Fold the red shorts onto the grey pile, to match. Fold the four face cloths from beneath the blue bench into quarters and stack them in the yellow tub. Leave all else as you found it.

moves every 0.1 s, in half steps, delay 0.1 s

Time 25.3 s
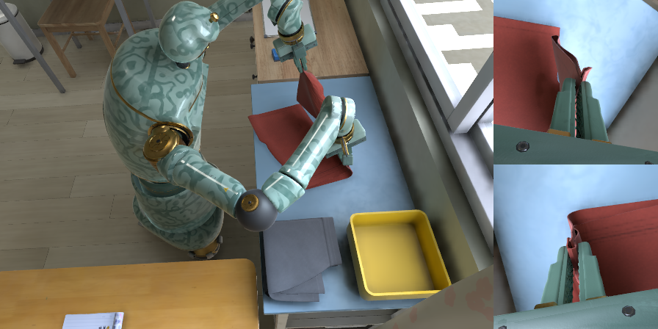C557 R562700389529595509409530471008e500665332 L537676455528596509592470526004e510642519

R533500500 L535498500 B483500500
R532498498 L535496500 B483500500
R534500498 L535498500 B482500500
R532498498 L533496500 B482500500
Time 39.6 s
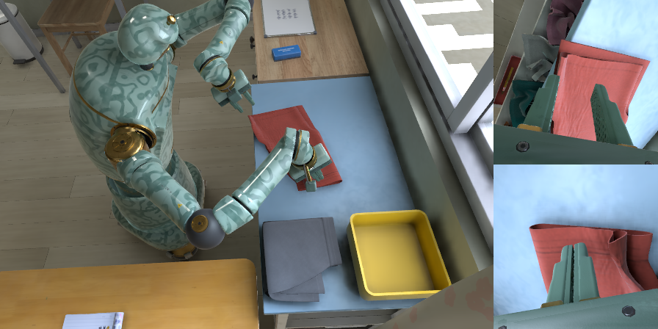C557 R545715382540591513415542469001e470678327 L493702443541590513585457530034e488649506

R479510496
R477502494
R477502494
R477504494
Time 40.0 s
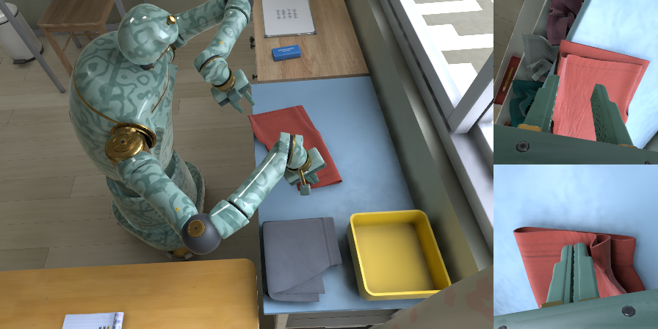C557 R541717381541590513415543469001e468680325 L493702443541590513585457530034e488649506

R475504494
R479504496
R483504497
R486504499
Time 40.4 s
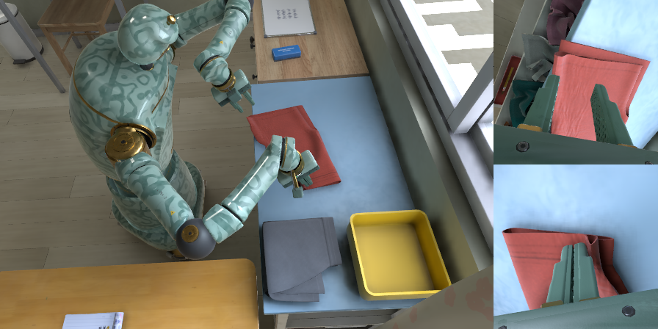C557 R537718380541590513415543469001e465680322 L493702443541590513585457530034e488649506

R484504499
R483504497
R485504497
R489504498
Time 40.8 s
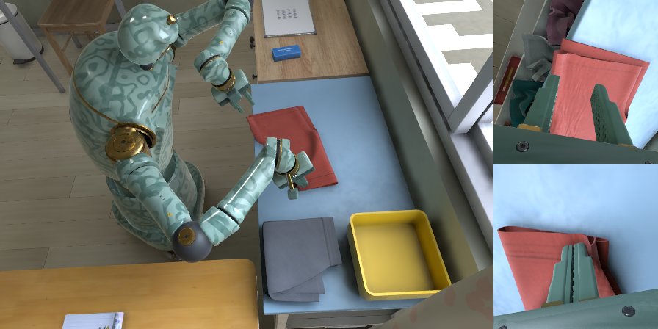C557 R534719380541590513415543469000e463681321 L493702443541590513585457530034e488649506

R489504498
R489504498
R491502498
R494494499
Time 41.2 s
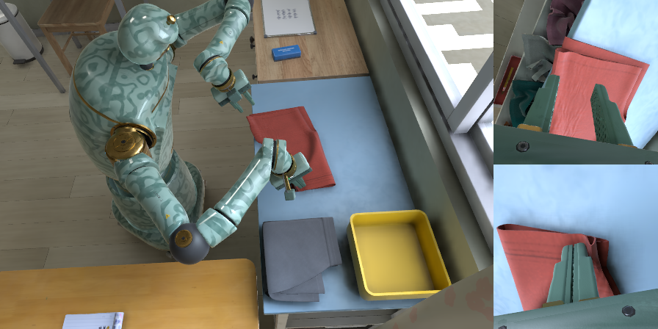C557 R532719379541590513415543469000e461681319 L493702443541590513585457530034e488649506

R496484499
R496478501
R494470501
R484454503
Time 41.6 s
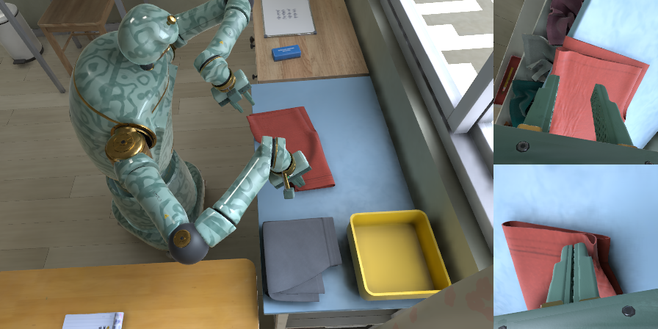C557 R531716379541590513415543469001e461680319 L493702443541590513585457530034e488649506

R472436503
R465426506
R465430506
R476456504
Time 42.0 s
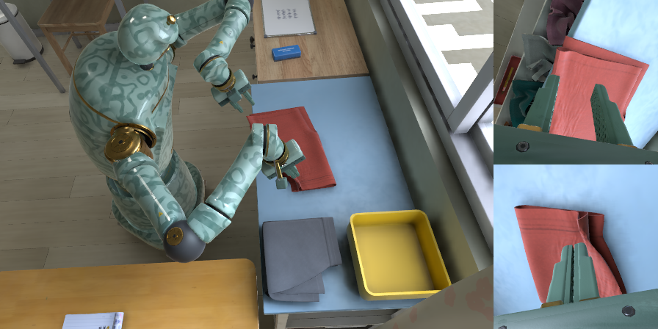C557 R525704380541590513415543469001e460674319 L493702443541590513585457530034e488649506

hold
R498498500 L500500500
hold
hold
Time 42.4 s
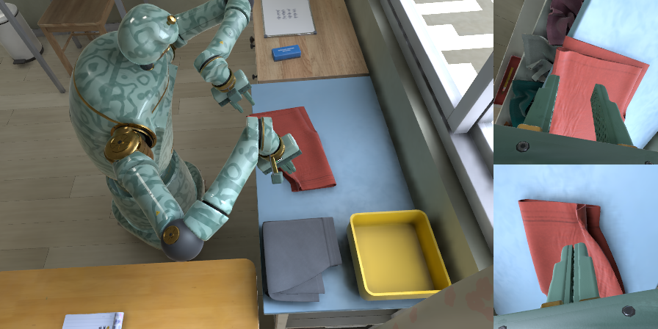C557 R523700380540591513415542469001e459671318 L493702443541590513585457530034e488649506

R498490500e496490501 L496490501e488472502
R498476500500500498500e494480503 L496478501e472440503
R496460501e491470506 L494462501500500498500e460418503
R494450501e491462508 L496452501e458414502
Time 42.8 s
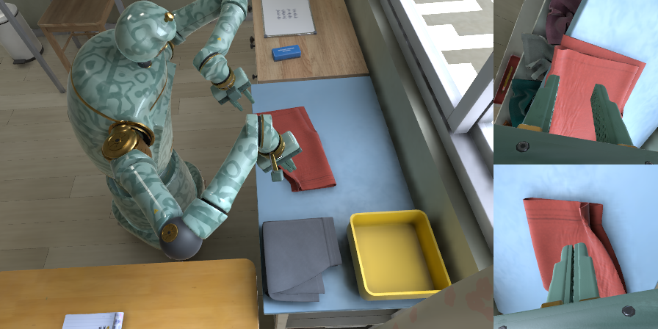C557 R523697380541590513415543469001e459669319 L493699443541590513585457530034e486643506

R496442501e489454508 L498442500e456412502
R496440501e492452510 L498438500e458418502
R500446500e491456508 L498446500e465432500
R500454500e491460508 L498454498e472444501
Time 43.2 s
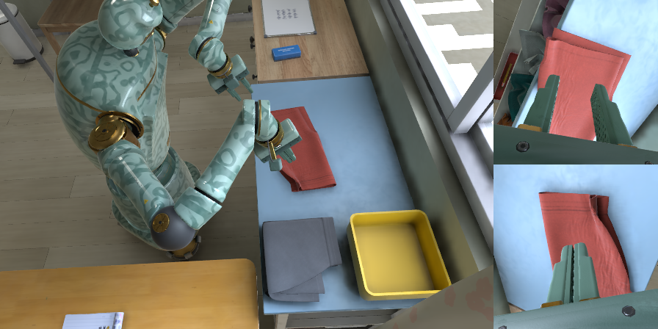C557 R523685380541590513415543469001e457660321 L492687443541590513585457530034e477625506

R500460500e491464508 L500460500e478452500
R498456498e489462508 L500456500e478450500
R498456500e489458508 L498456500e477448498
R498452500e489456508 L498452500e475444498
